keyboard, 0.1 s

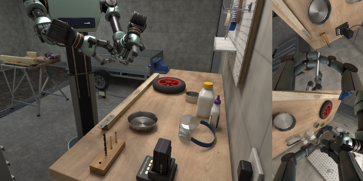R -105 160 785, 77 48 42, 5 -70 71, 20, tips 0 -19 145, 12 18 147, -12 17 147. L -48 204 815, -25 81 -53, 60 -30 -74, 0, tips 0 11 129, 12 -6 130, -12 -7 130. Camera 1390, 0 38 92, 100 0 0

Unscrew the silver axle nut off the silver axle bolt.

R> i9 e6 j5
